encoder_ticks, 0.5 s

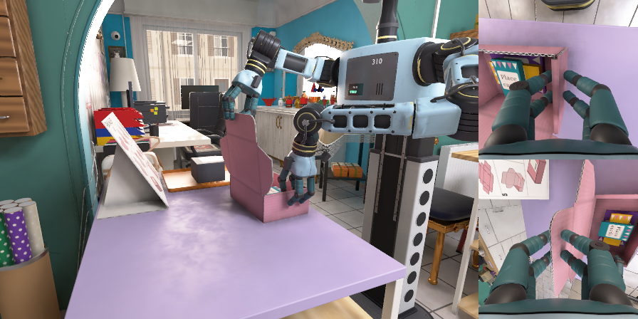R joints 106 21 -101 87 79 -74 -111, 590 -43 1067, 47 0 -88, -88 0 -47, 6, tips 19 -11 131, 19 11 131, -19 11 131, -19 -10 131. L joints 59 38 -74 94 74 -77 -38, 479 102 858, 0 -24 -97, 0 97 -24, 9, tips 19 15 131, 19 -10 132, -19 -11 131, -19 15 131. Torso joints 721. Base. Camera 908 674 1130, -41 -88 -23, -90 43 -1
3254,2282,901,3037,2951,1200,784,6,19,-11,131,19,11,131,-19,11,131,-19,-10,131,2719,2479,1207,3122,2889,1176,1618,9,19,15,131,19,-10,132,-19,-11,131,-19,15,131,721,0,0,2048

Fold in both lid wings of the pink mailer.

3255,2283,899,3044,2943,1203,791,0,19,8,123,19,-13,118,-19,-14,118,-19,12,119,2719,2480,1207,3123,2888,1176,1618,0,19,-1,124,19,14,118,-19,13,118,-19,-10,119,721,0,0,2048
